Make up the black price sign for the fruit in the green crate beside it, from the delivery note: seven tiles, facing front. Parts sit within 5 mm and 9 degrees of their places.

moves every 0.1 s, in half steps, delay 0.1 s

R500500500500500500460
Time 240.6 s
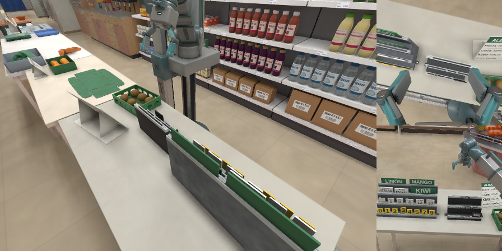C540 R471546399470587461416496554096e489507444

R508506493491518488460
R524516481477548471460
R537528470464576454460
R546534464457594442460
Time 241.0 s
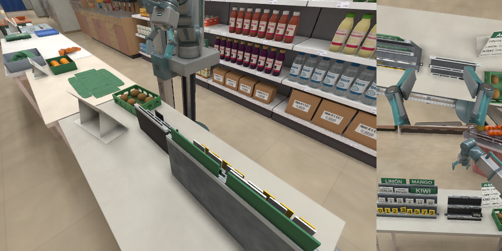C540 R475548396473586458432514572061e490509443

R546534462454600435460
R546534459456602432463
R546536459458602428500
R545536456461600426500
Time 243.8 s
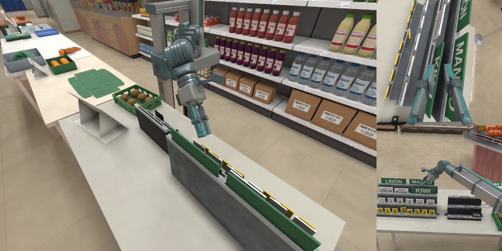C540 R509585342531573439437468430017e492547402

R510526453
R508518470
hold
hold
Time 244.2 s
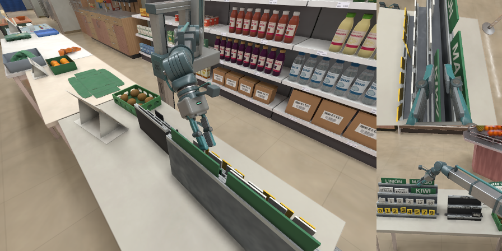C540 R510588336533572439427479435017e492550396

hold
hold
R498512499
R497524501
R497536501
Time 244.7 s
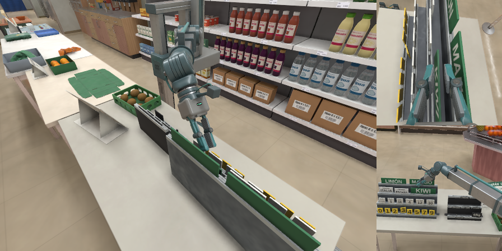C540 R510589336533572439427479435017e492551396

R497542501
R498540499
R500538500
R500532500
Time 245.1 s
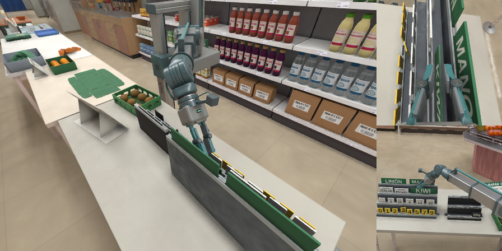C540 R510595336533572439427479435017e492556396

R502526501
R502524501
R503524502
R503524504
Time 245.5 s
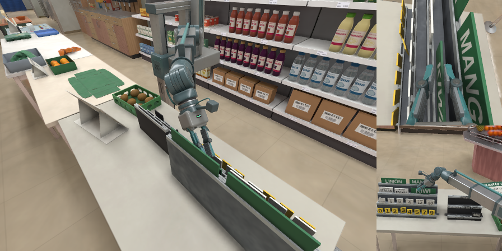C540 R510599336533572439427479435017e492560396

R503522504
R501516503
hold
hold
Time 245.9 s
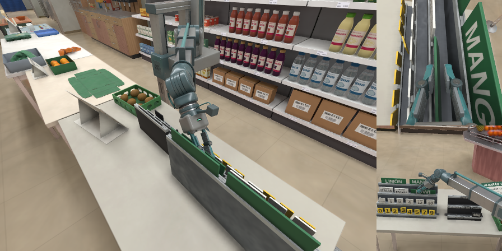C540 R510602337533572439427479435017e492562397

R500502500
hold
hold
R500500500503500499483
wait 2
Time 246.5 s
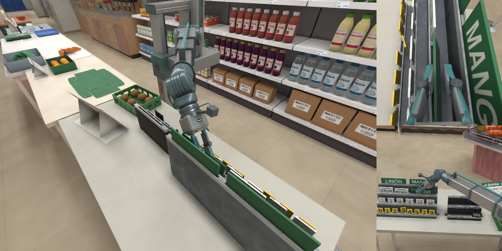C540 R510602337533573440427480435010e492562396

R500500500500500500500
hold
hold
R500490500
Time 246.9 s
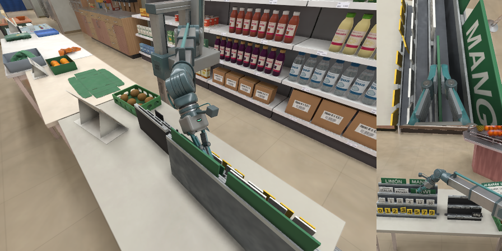C540 R510602337533573440427480435004e492562396

R500472500
R499446502
R493420508
R480408523501500498500
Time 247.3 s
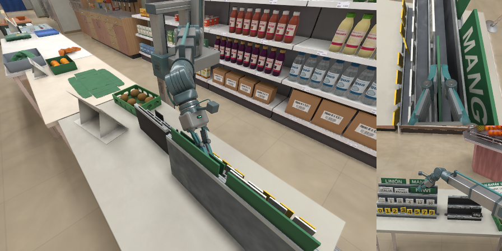C540 R510596337533573440427480435004e492557397

R457410549502498497500
R436428574506498494500
R418456594507498492500
R409486605508500490500
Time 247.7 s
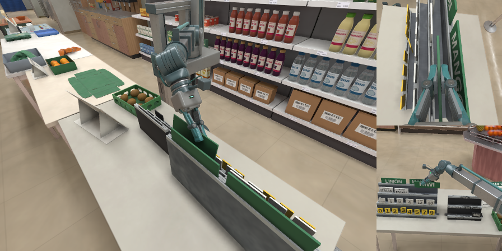C540 R502584346535573441427483434004e484546404

R405506609508500490500
R405518609508500490500
R405524609508498493500
R405526609508498493500
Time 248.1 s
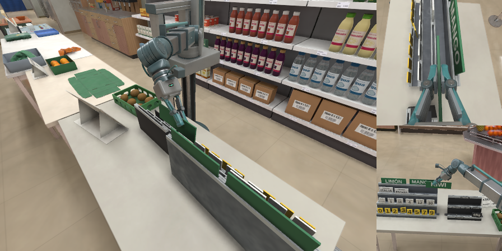C540 R488586363539573444426489434004e470548419

R405526609508498493500
R404526611509500491500
R404526611509500491500
R408526607509500491500
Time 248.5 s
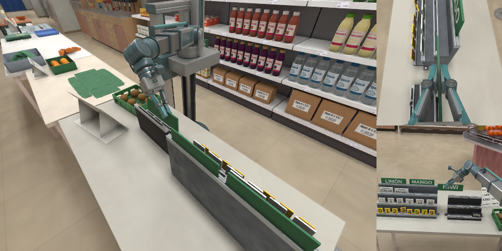C540 R471590382543574448426496433004e456551434

R415524599507500492500
R426522587506500494500
R439518572
R456512551
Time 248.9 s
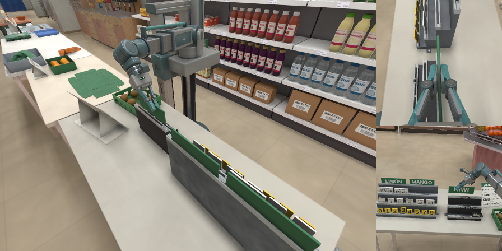C540 R460594395545574450426500433004e445554446

R475506529
hold
hold
R499500502
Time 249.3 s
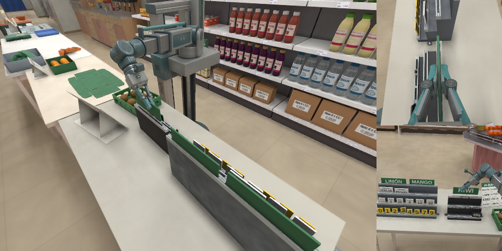C540 R458594398545574450426500433004e442555449

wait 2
R500504500
R501510498
R501522498
R501530498
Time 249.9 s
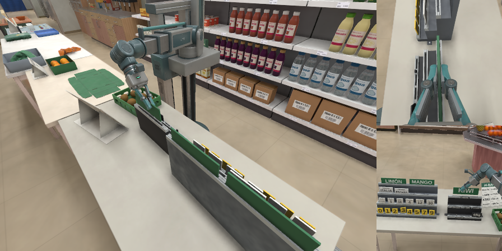C540 R458596398545574450426500433004e442556449

R500532500
R500530500
R500528500
R500524500
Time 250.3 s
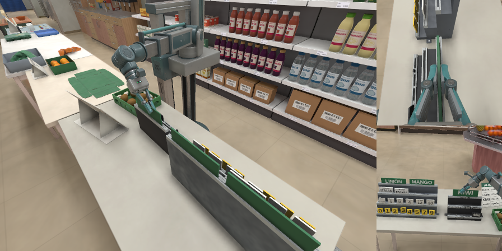C540 R458600398545574450426500433004e442560449

R500518500
hold
hold
R500502500
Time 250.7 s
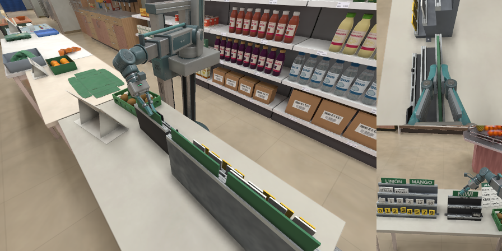C540 R458602397545574450426500433004e443562449

hold
hold
R500502500500500500511
hold
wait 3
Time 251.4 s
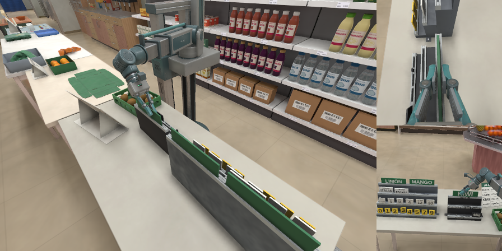C540 R458603397545574450426500433017e443562449

hold
R500486500
R500462500
R508436493
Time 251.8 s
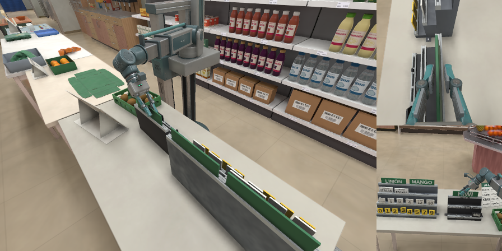C540 R458602397545574450426500433017e443560449

R524420481
R550428464
R577458444
R596492430502500501500
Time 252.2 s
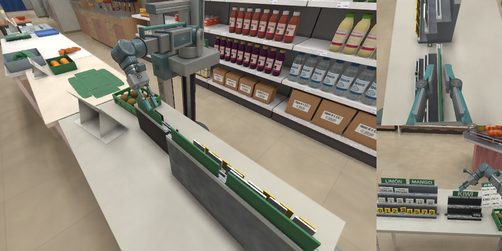C540 R464590393545574450426500433017e447551445

R607520422
R609534419
R608544421502500501500
R608548421
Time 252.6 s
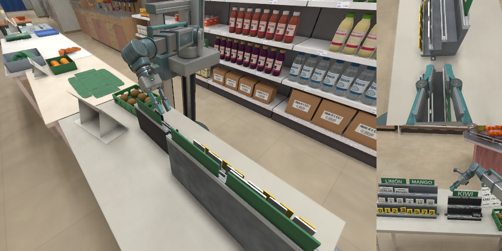C540 R478593383545575451426500433017e461554433

R608550421501500503500
R606548424
R599544429502500501500
R584538439
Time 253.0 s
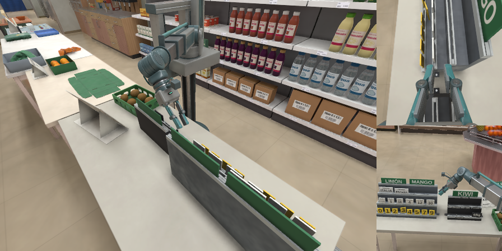C540 R496602369544576452426500433017e475560422

R568532451
R549522466
R530512480
hold
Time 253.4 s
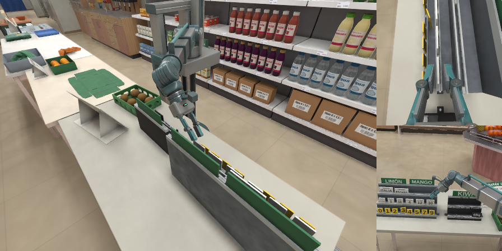C540 R505606363544576452426500433017e482563415

hold
hold
hold
R501514498
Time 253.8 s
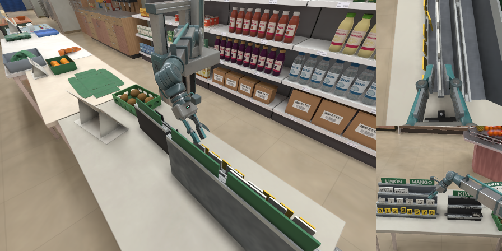C540 R505606362544576452426500433017e483563415

R501530498499500502500
R501546498
R500552500
R500548500
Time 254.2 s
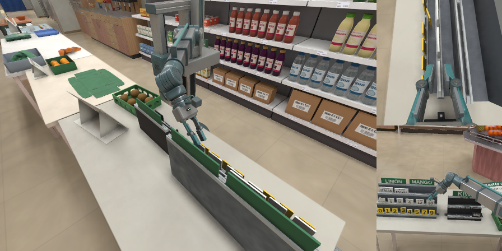C540 R506610362544576452426500433017e483568415

R500542500
R500530500
hold
hold
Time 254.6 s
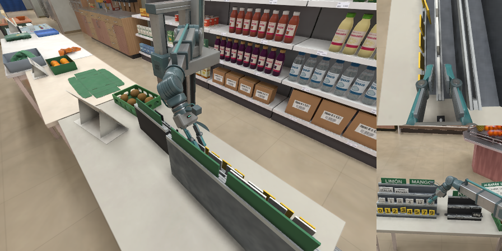C540 R506617362543576452426500433017e483573415

hold
hold
R500500500500500500483
hold
hold
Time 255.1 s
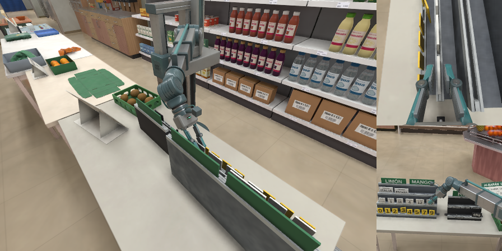C540 R506617362543576452426500433017e483573415

hold
hold
hold
R500496500
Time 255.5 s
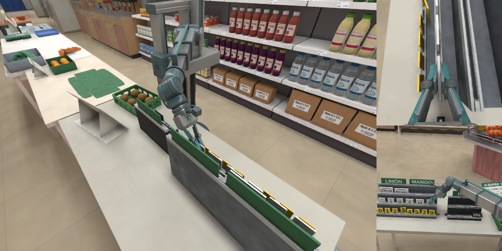C540 R506617362543576452426500433004e483573415

R500480500
R499456502
R494426506
R484406516
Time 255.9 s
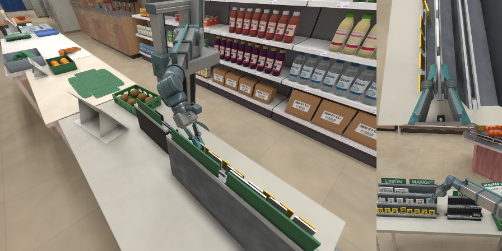C540 R505612362543576452426500433004e483569415

R460406542
R436422570
R415452595
R403480608
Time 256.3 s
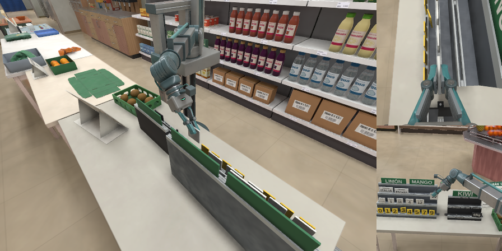C540 R496599373543576452426500433004e476558423

R398504613
R397518614
R397526614
R397528614
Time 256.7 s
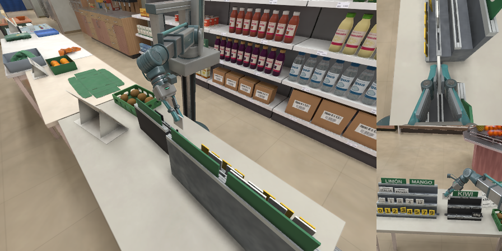C540 R480601390544576451426500433004e463559440

R397530614
R397530614
R396530616
R397528614
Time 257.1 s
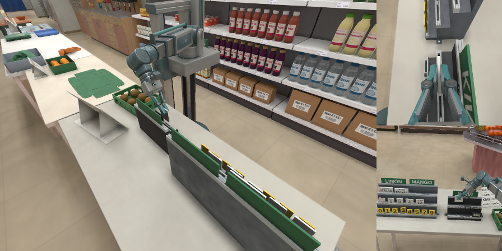C540 R466605406544576451426500433004e451563457

R402526610
R410524599
R425522584
R441518565
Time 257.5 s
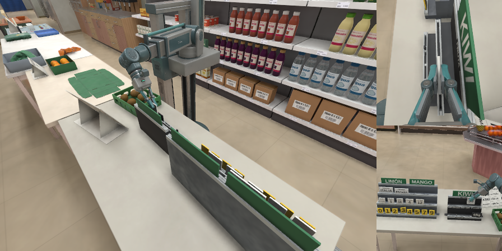C540 R452609422544576451426500433004e440566471

R462512543
hold
R491502509
hold
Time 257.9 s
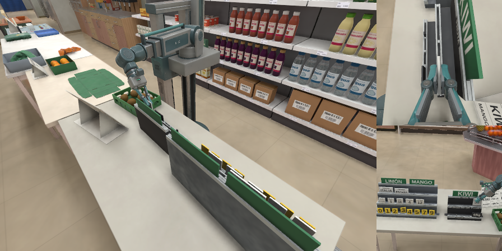C540 R447610427544576452426500433004e436567476

hold
hold
R501504498
R501508498501500498500
R501516498
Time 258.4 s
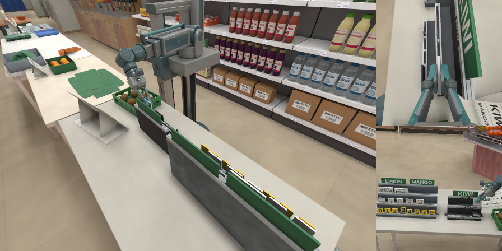C540 R447611427544576452426500433004e436568475

R500520500
R500524500
R500524500
R500526500
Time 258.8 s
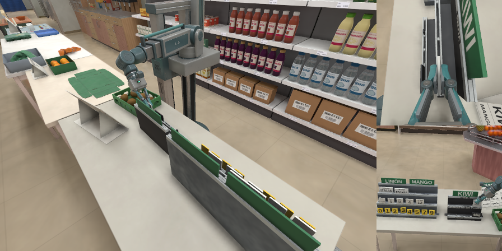C540 R447614427544576452426501433004e436570475

R500524500
R500518500
hold
hold
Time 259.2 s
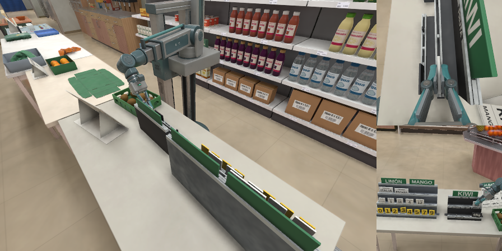C540 R447617427544576452426500433004e436573475

hold
R500502500500500500511
hold
hold
hold
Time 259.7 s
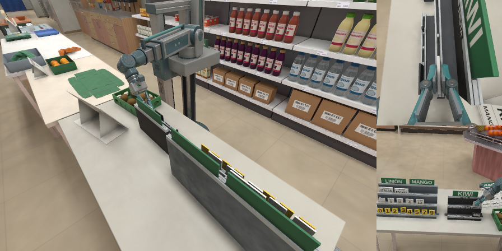C540 R447617427544576452426500433017e436573475

R501496498
R506474494
R512450486
R532432467
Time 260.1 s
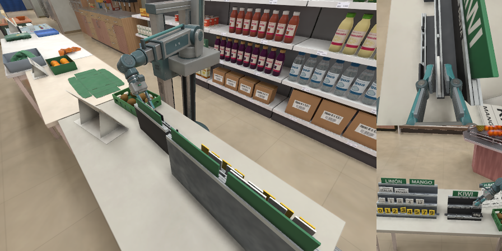C540 R448616426544576452426500433017e437571475

R551428446
R571444423
R587462406
R595480395
